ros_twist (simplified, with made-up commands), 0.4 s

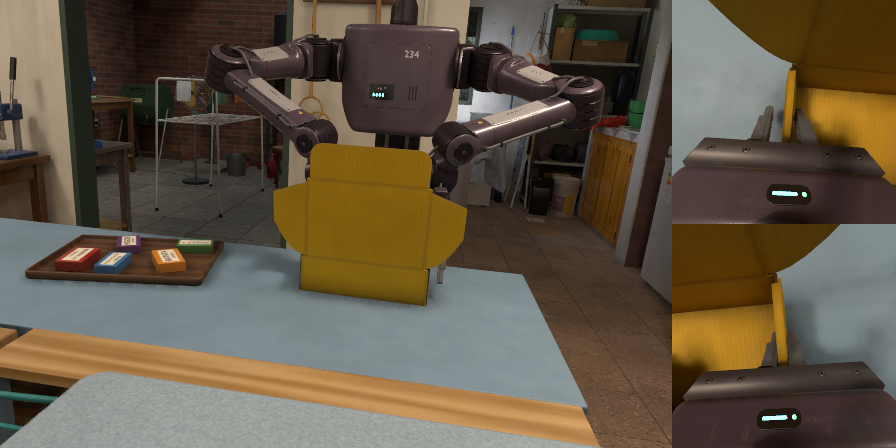R 508 -114 824, 44 -1 -90, -1 -100 0, 9. L 514 130 842, 46 2 -89, 0 -100 -2, 31. Base. Camera 1494 119 1200, -95 -18 -26, -20 98 6

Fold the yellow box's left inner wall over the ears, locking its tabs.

right_twist: {linear: {x: -0.002, y: 0.002, z: 0.029}, angular: {x: 0.00, y: 0.09, z: 0.02}}
right_gripper: {position: 0.008}
left_twist: {linear: {x: 0.002, y: 0.001, z: -0.001}, angular: {x: 0.00, y: 0.00, z: 0.00}}
left_gripper: {position: 0.030}
cmd_vel: {linear: {x: 0.000, y: 0.000}, angular: {z: 0.003}}
